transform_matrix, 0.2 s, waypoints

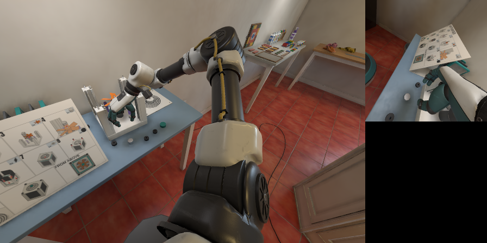R 464 -382 154, 0 0 -100, 53 85 0, 44, tips 15 17 124, 24 76 125, 6 76 125, -10 40 66, -21 39 60. Base. Head -64 42. Camera 76 -81 610, 26 -66 -70, -89 -44 9
matrix: -0.847 0.532 -0.002 0.464 0.532 0.847 0.002 -0.382 0.003 0.001 -1.000 0.154; gripper: 0.044; thumb: 0.015 0.017 0.124; index: 0.024 0.076 0.125; middle: 0.006 0.076 0.125; ring: -0.010 0.040 0.066; little: -0.021 0.039 0.060
base: 0.000 0.000 0.000
head: -1.115 0.734

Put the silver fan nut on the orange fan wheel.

matrix: -0.849 0.529 -0.001 0.463 0.529 0.849 0.004 -0.380 0.002 0.003 -1.000 0.104
head: -1.113 0.733
